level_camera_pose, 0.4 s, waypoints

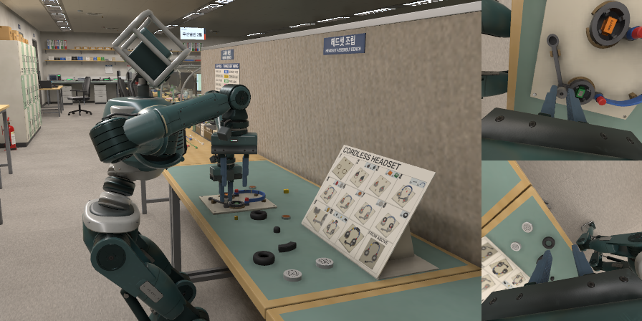R -14 278 1069, 0 100 0, -100 0 4, 39. L -53 473 1570, 0 100 0, 93 0 37, 19. Base. Camera 517, 0 21 98, 100 0 0
R496570517500600500400500504039 L487618643500600500593500537019 B500500500

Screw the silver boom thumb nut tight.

L487619643500600500592500539033
